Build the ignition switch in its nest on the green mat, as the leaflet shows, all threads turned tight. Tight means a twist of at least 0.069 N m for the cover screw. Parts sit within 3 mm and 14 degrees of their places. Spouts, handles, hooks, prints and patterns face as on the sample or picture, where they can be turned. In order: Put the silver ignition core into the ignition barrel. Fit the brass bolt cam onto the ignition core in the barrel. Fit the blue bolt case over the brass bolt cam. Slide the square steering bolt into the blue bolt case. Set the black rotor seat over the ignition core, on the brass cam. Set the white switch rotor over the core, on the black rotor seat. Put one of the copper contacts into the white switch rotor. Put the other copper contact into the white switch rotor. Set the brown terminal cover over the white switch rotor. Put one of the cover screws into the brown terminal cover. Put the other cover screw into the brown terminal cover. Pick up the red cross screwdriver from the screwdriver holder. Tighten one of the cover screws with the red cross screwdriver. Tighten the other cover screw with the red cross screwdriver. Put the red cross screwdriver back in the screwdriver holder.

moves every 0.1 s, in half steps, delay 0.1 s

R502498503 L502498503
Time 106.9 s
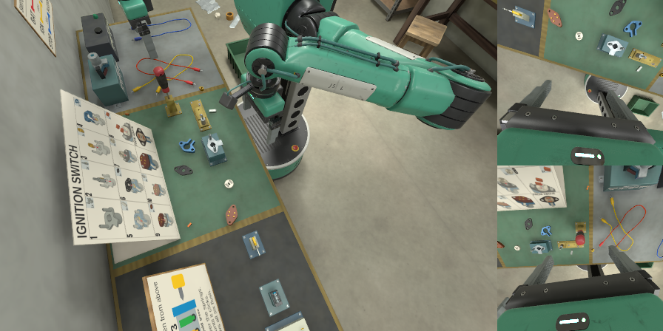C564 R430617401500600500452500588110e409577490 L508630343499600500451499587110e599590333

B500502500
B499508500
L501498502 B498517500
B498526500
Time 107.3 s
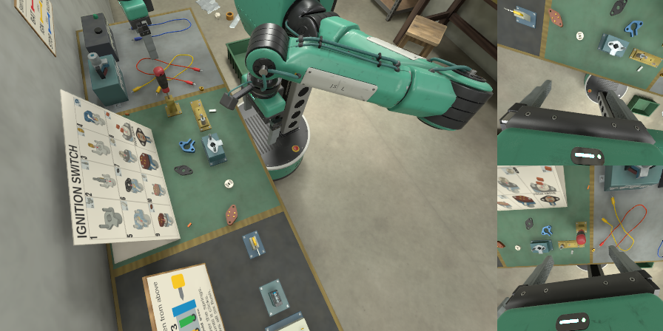C564 R431617400501600500452500588110e410577489 L509630342500600500451500587110e600590332

B497534500
B496542500
B496548500
R501498502 B495553501
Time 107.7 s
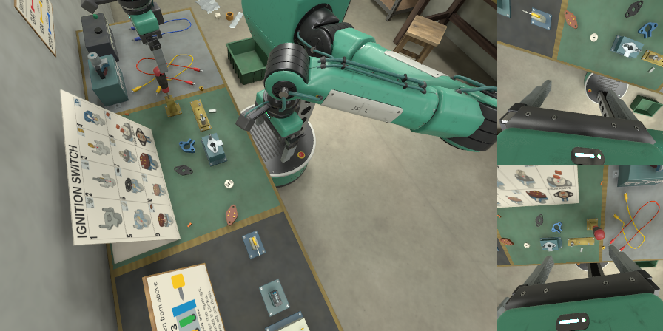C564 R442617384500600501452500588110e421577473 L519630326499600501451499587110e611590316

B495559501
B494564500
B494566500
B494567501
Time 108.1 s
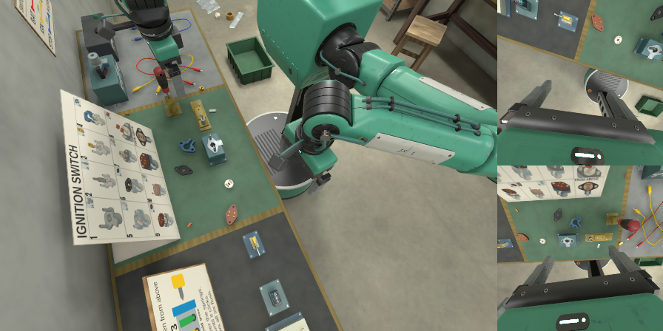C564 R455617365500600501452500588110e431577457 L532630307499600501451499587110e622590301

B494568501
B494568500
B494567500
B494564501
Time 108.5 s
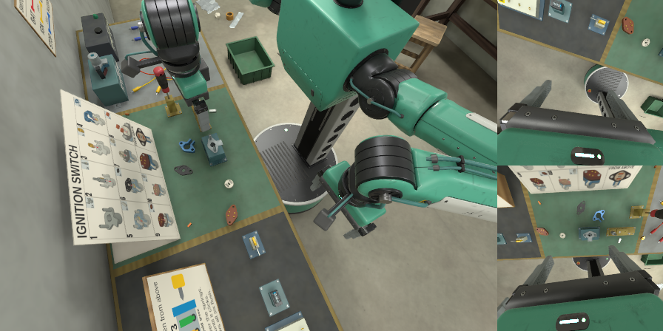C564 R471617341500600501452500588110e448577433 L549630283499600501451499587110e638590277

B495558501
B495554500
B496549500
B496542500
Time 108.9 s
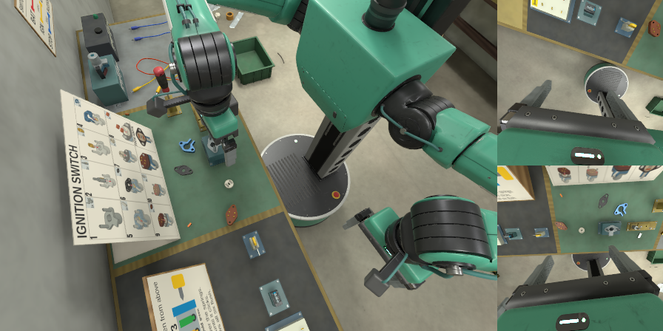C564 R485617321500600501452500588110e462577412 L563630262499600501451499587110e653590256

R502498503 B497534500
B497527500
B498519500
B499510500
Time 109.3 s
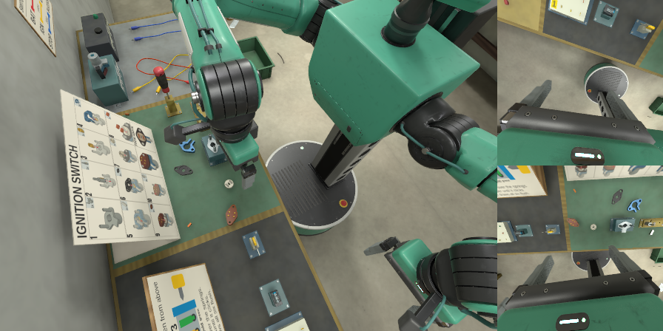C564 R493617309500600501452499588110e471577399 L571630251499600501451499587110e662590243

hold
hold
hold
hold
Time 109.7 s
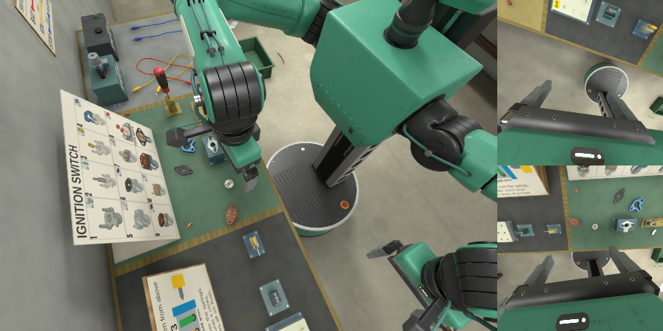C564 R493617308500600500452500588110e472577397 L571630250500600500451499587110e663589241

hold
hold
hold
hold
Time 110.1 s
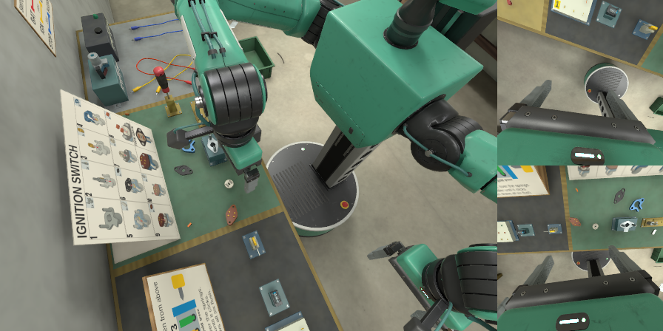C564 R494617308500600501452500588110e472577397 L572630250499600501451499587110e663590241

E492500
E469500
E435500
E402500
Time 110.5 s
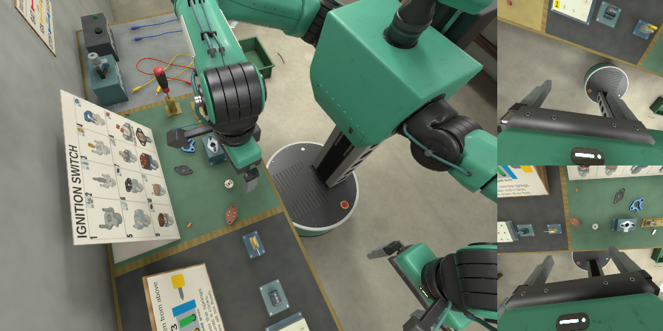C564 R494617308500600501452500588110e472577397 L572630250499600501451499587110e663590241

E380500
E374500
E384500
E411500
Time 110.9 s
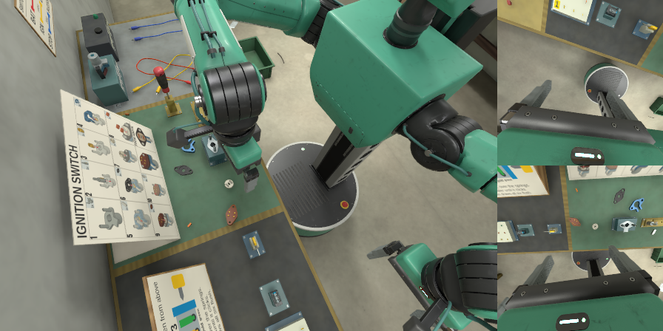C564 R494617308500600501452500588110e472577397 L572630250499600501451499587110e663590241

hold
hold
hold
hold
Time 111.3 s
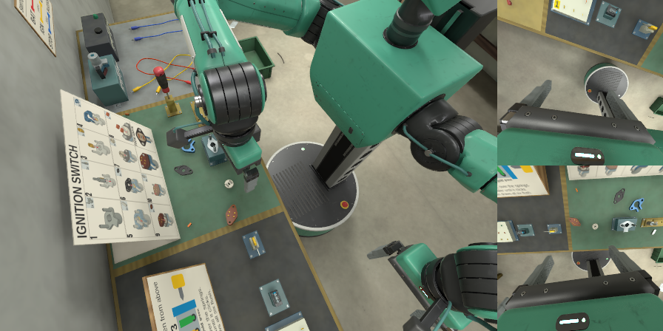C564 R494617308500600501452500588110e472577397 L572630250499600501451499587110e663590241

hold
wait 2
R497506516
R490516531500500500486
R479528555500502500500
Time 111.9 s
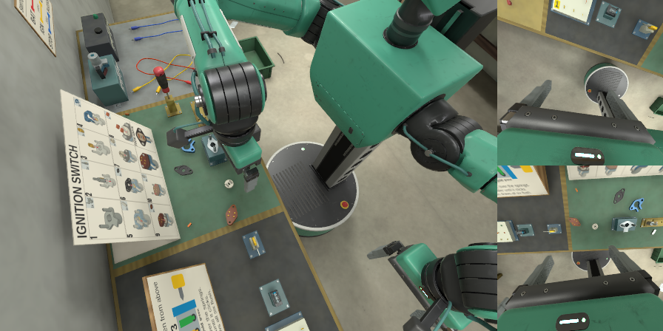C564 R493618310500600501452500588110e471578399 L572630250499600501451499587110e663590241

R471540574500502500472
R466546585498504500500
R466548587498504500483e468528585
R465548589500504500500e474526587
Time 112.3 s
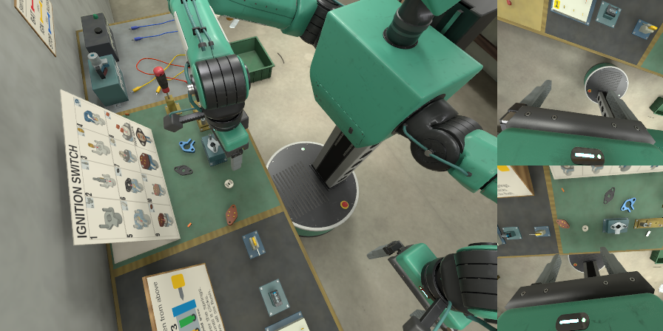C564 R488625322500600500453500588078e465583411 L572630250499600501451499587110e663590241

R465550589502504500483e478530587
R463550588500504500500e482536588
R463550588500504500482e487534591
R463550590500504500500
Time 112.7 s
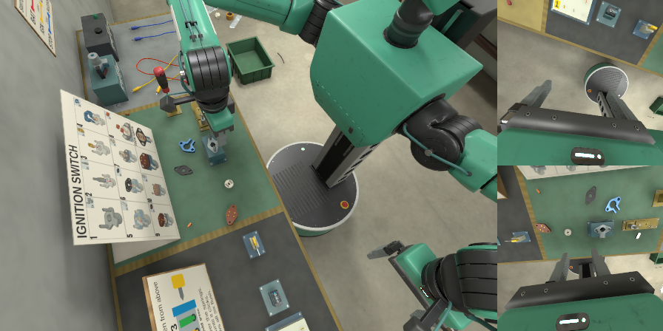C564 R480636340500600500456500590044e460589431 L572630250499600501451499587110e663590241

R465550589500504500500
R465550589500506500500
R466552587
R464554587502504500500e513532584
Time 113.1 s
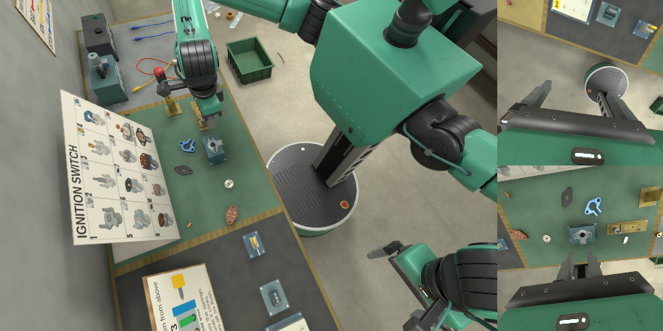C564 R473648359500600499459501591026e459597451 L572630250499600501451499587110e663590241

R464556587502504500497
R467556581500504502500
R470560576500504502500
R477558563
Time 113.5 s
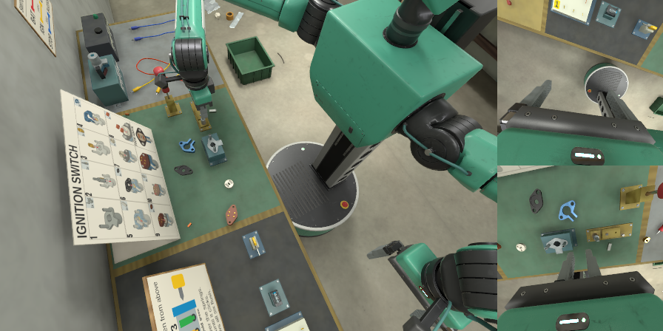C564 R465660377500600500462500592023e463605469 L572630250499600501451499587110e663590241

R485550544500502500500
R491536523
R496524509
R500510502
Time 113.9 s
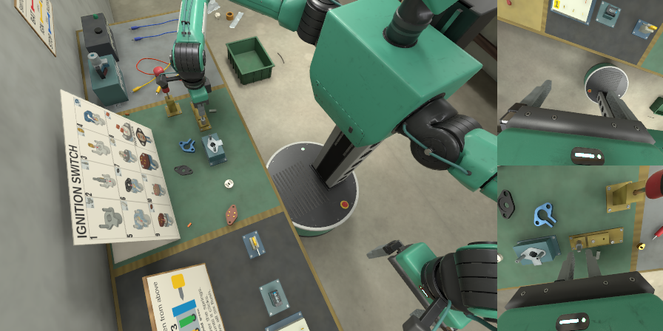C564 R461671387500600500463500593023e467611479 L572630250499600501451499587110e663590241

hold
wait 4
R502498502
hold
hold
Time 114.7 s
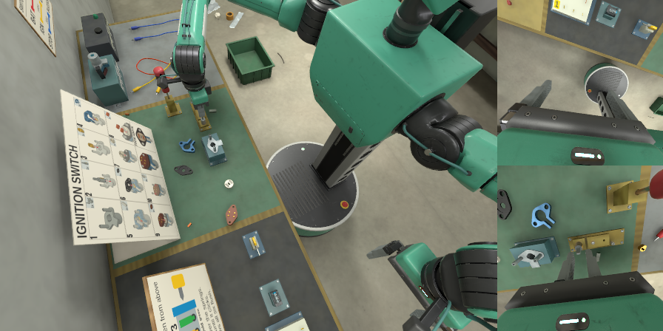C564 R461672387500600500463500593023e467611479 L572630250499600501451499587110e663590241

R504504499
R507512497
R506522499e497500493
R502524500
R502520500
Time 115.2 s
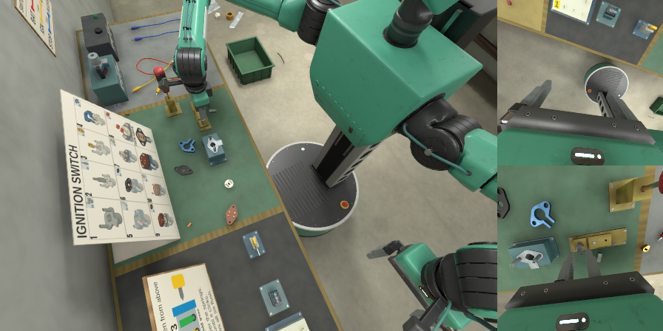C564 R462675386500600500463500593023e466612478 L572630250499600501451499587110e663590241

R502514502500500500485
R502508502
hold
hold
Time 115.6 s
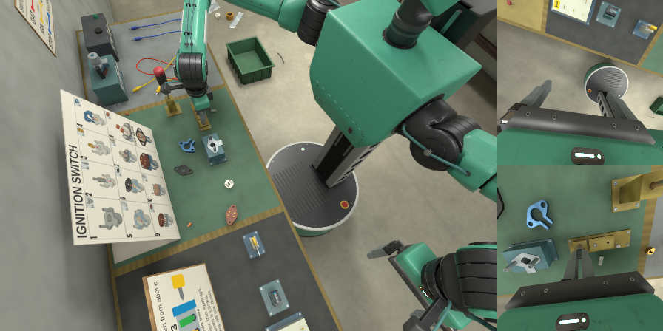C564 R462678386500600500463500593008e466612478 L572630250499600501451499587110e663590241

R502498502500500500497
R502486502
R502466498
R508440483
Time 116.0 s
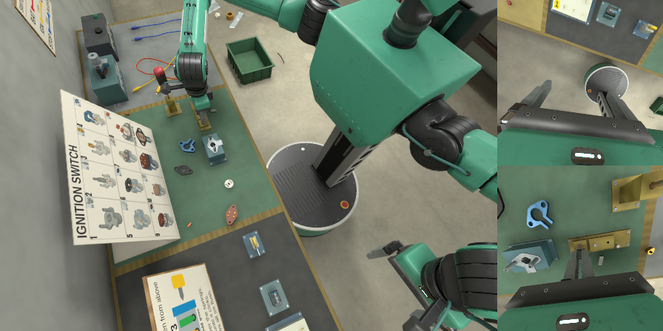C564 R462677386500600500463500593007e466612478 L571630250499600501451499587110e663590241

R515424464
R525428438
R533446421e472466417
R537470412e472472407
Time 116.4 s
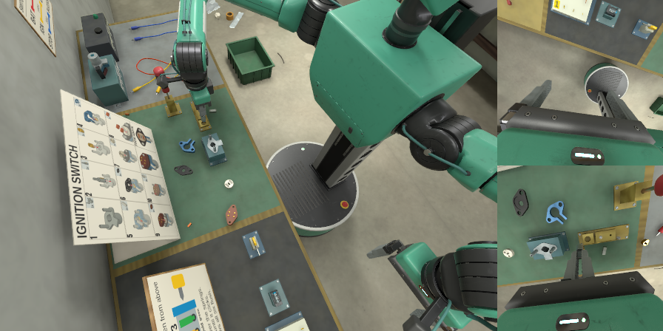C564 R466662376500600500463500593007e462605466 L572630250499600500451499587110e663590241

R536490413e476482407
R529518437
R518538461
R509540484
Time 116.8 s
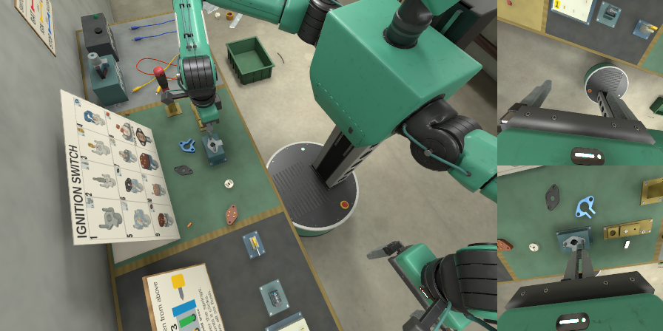C564 R472661361500600501463499593007e459603453 L572630250499600501451499587110e663590241

R505528497
R502512502498500500500
hold
hold
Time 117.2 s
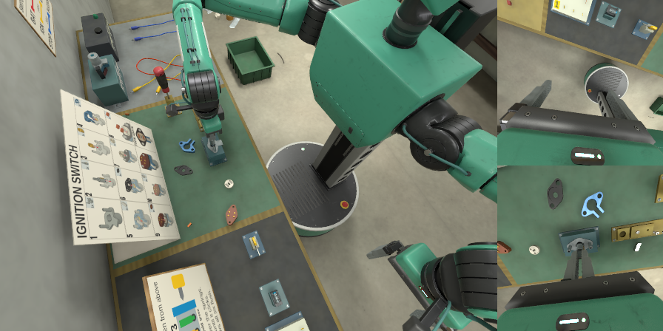C564 R473668359500600500463500593007e458606450 L572630250499600501451499587110e663590241

hold
R500500502
R500502502
R500506502
R500508502
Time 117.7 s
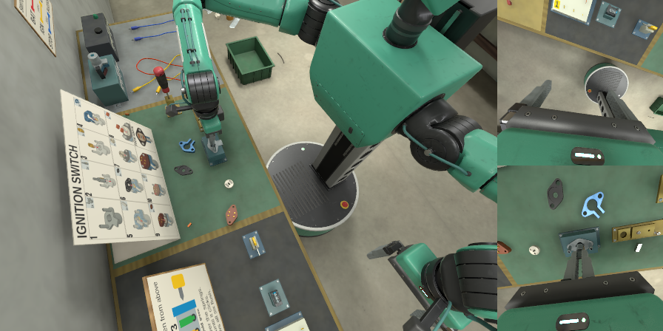C564 R473668358500600500463500593007e458606450 L572630250499600501451499587110e663590241

R502508502
R502508502
R502508502
R502508502
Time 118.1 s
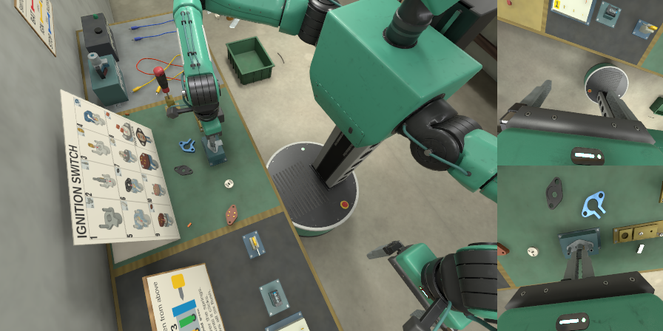C564 R472671358500600500463500593007e457607450 L572630250499600501451499587110e663590241

R502510502
R502510502
R502508502
R500508502
